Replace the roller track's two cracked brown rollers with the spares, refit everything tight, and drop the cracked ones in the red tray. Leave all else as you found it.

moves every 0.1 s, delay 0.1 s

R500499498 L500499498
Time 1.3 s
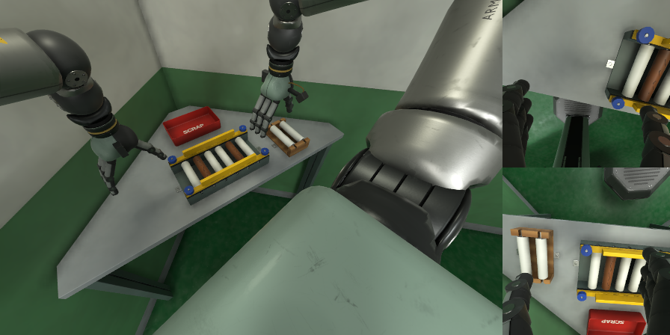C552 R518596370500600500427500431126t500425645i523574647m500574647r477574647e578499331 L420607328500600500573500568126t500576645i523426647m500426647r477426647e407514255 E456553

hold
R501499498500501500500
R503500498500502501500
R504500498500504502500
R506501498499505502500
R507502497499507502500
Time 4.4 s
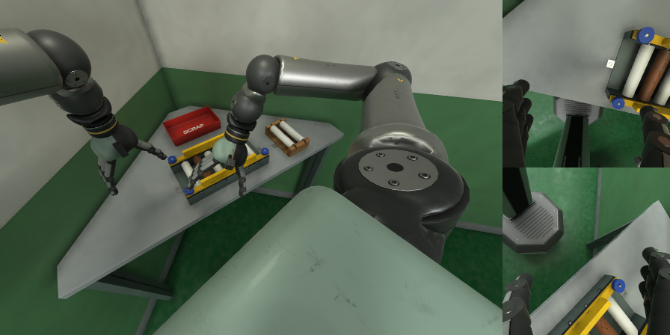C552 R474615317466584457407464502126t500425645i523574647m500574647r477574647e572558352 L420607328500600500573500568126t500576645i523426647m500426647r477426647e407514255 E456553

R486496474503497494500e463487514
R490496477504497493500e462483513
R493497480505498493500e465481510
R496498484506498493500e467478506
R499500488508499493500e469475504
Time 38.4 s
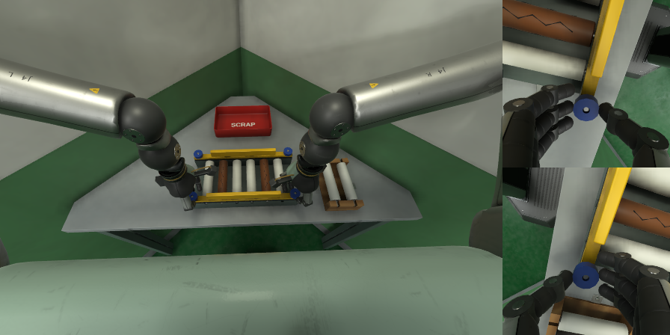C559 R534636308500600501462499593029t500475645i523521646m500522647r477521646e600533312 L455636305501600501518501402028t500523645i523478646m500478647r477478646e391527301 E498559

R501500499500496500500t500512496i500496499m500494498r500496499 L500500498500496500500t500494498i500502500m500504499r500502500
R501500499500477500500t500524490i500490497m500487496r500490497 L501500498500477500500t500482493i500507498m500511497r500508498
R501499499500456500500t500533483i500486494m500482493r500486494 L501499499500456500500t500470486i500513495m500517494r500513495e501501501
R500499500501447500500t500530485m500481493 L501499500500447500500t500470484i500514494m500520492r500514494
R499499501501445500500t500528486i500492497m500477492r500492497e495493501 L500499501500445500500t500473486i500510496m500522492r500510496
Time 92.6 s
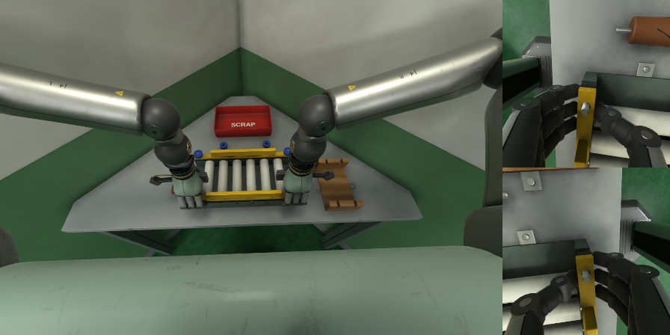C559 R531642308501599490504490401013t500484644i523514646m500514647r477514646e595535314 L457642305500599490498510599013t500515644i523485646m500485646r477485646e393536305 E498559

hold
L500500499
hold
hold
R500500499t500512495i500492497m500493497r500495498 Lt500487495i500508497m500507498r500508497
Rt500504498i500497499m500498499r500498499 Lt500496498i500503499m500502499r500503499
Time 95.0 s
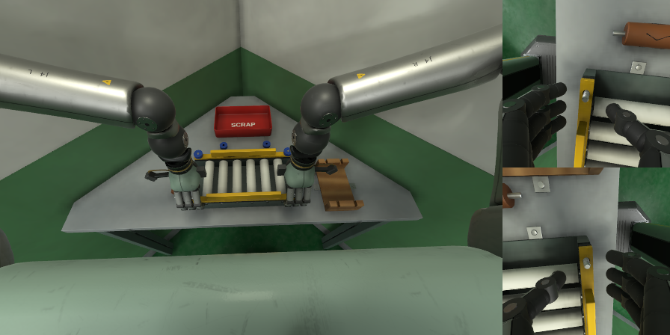C559 R531631311500600490512490401048t500466645i523532647m500532647r477532646e596526312 L458631308501600491489509599047t500533644i523468647m500468646r477468647e392527303 E498559

R487493546502458503500e480488506 L510492547502459504500
R486501552501453503500e474493509 L511500553502454504500
R486500553502452503500e473494508 L512500552503454503500e523502515
R486499551503451504500e470493508 L512499551503453503500e528495513
R487499549503451503500 L512499549503453503500e530498514
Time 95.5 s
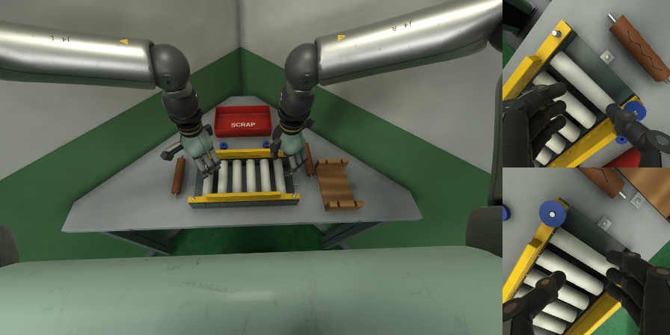C559 R525627333501600493574494433048t500466645i523532647m500532647r477532646e586522314 L463627331500600493428505569047t500533644i523468647m500468646r477468647e401528307 E498559

R487500549503452503500 L512498550504454502500e529506514
R486501550503452502500 L512500551504454502500
R487504548503454501500e464509508 L510504548503456501500
R488509544503458501500e469520509 L510510544503460501500e535511512
R493524526502474501500e481530510 L506523528502474501500e528513509
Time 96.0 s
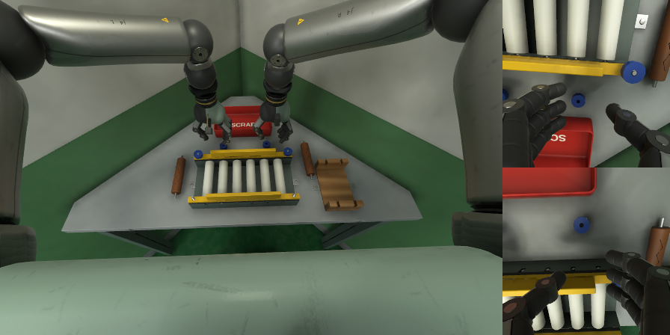C559 R517629364501600498597499524048t500466645i523532647m500532647r477532646e564523319 L470629362500600498402500481047t500533644i523468647m500468646r477468647e421531316 E498559

R497534510501488501500 L504533512502488500500e516521507
R500532501 L501531501
R501521498501499500500 L499521498
R500510497 L499510498e501513501
hold
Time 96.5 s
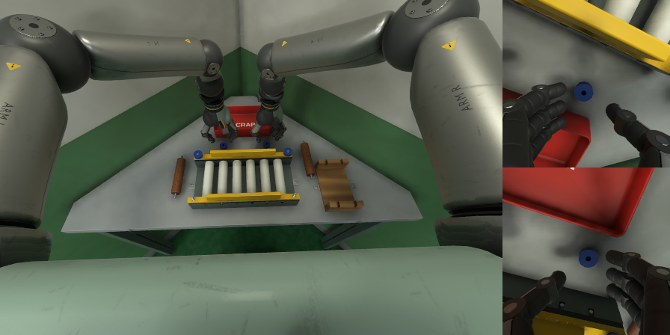C559 R516643369501600499591500541048t500466645i523532647m500532647r477532646e561533322 L471642367500600500406500465047t500533644i523468647m500468646r477468647e424540317 E498559

hold
hold
hold
hold
R502507501 L502507501
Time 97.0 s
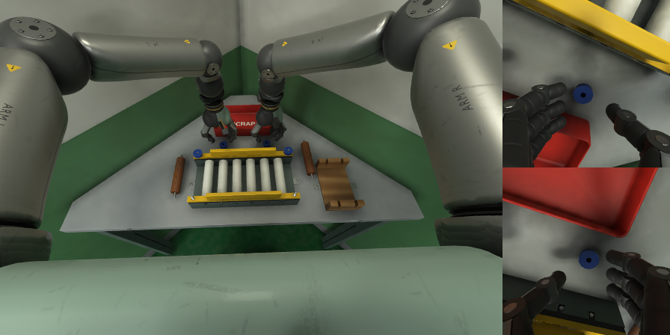C559 R516642369501600499591500541048t500466645i523532647m500532647r477532646e561532322 L471641367500600500406500465047t500533644i523468647m500468646r477468647e424539317 E498559

R503514503e496518503 L504515502
R503517502e499521503 L503519501499500501500
R502517500e498518502 L502518501
R501514499e497514502 L501515499
R499509498 L500510498
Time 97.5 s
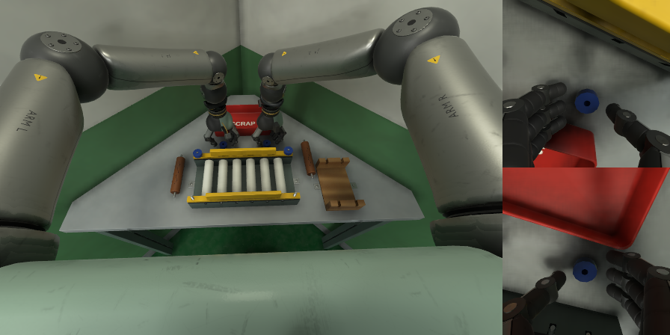C559 R516650370501600499591500541048t500466645i523532647m500532647r477532646e561540323 L472651368499600499406499465047t500533644i523468647m500468646r477468647e428545318 E498559

R499504498 L499504499
L500502498
hold
hold
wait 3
R500499498
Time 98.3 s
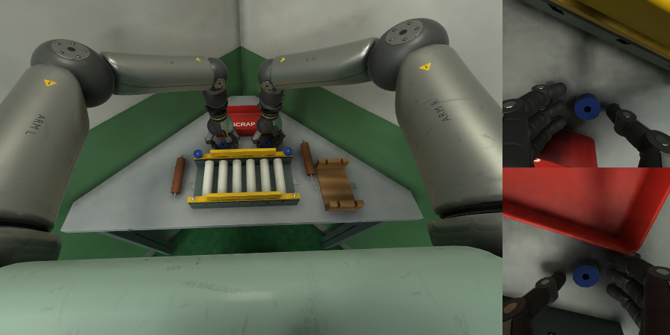C559 R516652370501600499591500541048t500466645i523532647m500532647r477532646e561541323 L472653368499600499406499465047t500533644i523468647m500468646r477468647e429546319 E498559

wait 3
R501500498t500503500i500496500m500497500r500497500 L499500498t500497500i500503500m500503500r500504500
R501502498t500507500i500493500m500493500r500494500 L499501498t500494500i500507500m500507500r500507500
Rt500510500i500490500m500490500r500491500 L500501499t500490500i500510500m500510500r500510500
Rt500512500i500489500m500489500r500489500 Lt500489500i500511500m500511500r500511500
Rt500503499i500498499m500498499r500499500 Lt500496500i500502500m500502500r500502500
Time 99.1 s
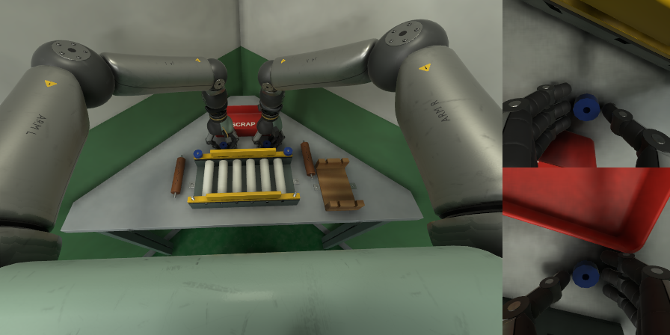C559 R517653370501600499591500541031t500474645i523523647m500523647r477524646e561542323 L472653368499600499406499465031t500525645i523477647m500477646r477477647e429547319 E498559

Rt500514496i500492498m500493498r500493499 L500499498t500486496i500507498m500507498r500508498
Rt500524490i500487496m500487496r500488497 Lt500476490i500512496m500513496r500513496
Rt500530485i500483494m500482494r500483494 Lt500470485i500517494m500518494r500517494
Rt500525488m500479493 Lt500475488i500512496m500521493
R500497499t500521490i500490497m500470489r500492497 L500497499t500481491i500508497m500528490r500508497
